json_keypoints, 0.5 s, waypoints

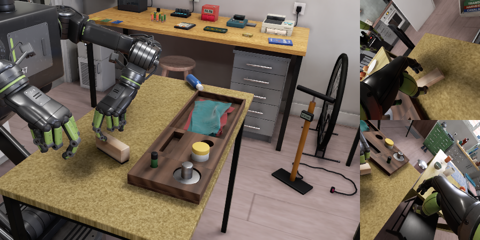R 430 -326 176, 0 0 -100, 99 16 0, 35, tips 15 22 124, 24 72 125, 7 72 125, -10 40 66, -21 39 60. L 411 -81 79, 1 1 -100, 37 93 1, 47, tips 15 -16 124, 23 -77 125, 7 -78 125, -10 -40 66, -22 -39 59. Base. Camera 846 -784 574, -28 83 -48, 94 35 5
{"right": {"points": [429.8, -325.5, 295.7, 402.7, -330.1, 175.6, 457.4, -321.2, 175.7], "thumb": [15.1, 21.7, 123.9], "index": [23.6, 72.1, 125.3], "middle": [6.6, 72.2, 125.1], "ring": [-9.6, 40.3, 65.6], "little": [-21.5, 38.8, 59.6]}, "left": {"points": [409.3, -82.3, 199.0, 422.8, -50.2, 79.4, 398.2, -112.3, 78.6], "thumb": [14.9, -15.9, 124.4], "index": [23.4, -77.3, 125.3], "middle": [6.6, -78.0, 125.4], "ring": [-9.6, -40.4, 66.1], "little": [-21.6, -38.9, 59.4]}, "base": [0.0, 0.0, 0.000]}

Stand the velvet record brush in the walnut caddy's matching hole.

{"right": {"points": [429.8, -325.4, 295.7, 402.4, -330.2, 175.7, 457.6, -321.2, 175.7], "thumb": [15.2, 21.6, 123.9], "index": [23.6, 72.0, 125.3], "ring": [-9.7, 40.3, 64.8], "little": [-21.3, 38.7, 59.6]}, "left": {"points": [409.5, -81.7, 182.6, 422.7, -49.9, 63.1, 398.6, -111.3, 62.2], "thumb": [15.4, -15.9, 124.0], "index": [23.4, -77.5, 125.3], "middle": [6.5, -78.2, 125.9], "ring": [-9.7, -40.5, 66.2], "little": [-21.3, -38.9, 58.7]}}
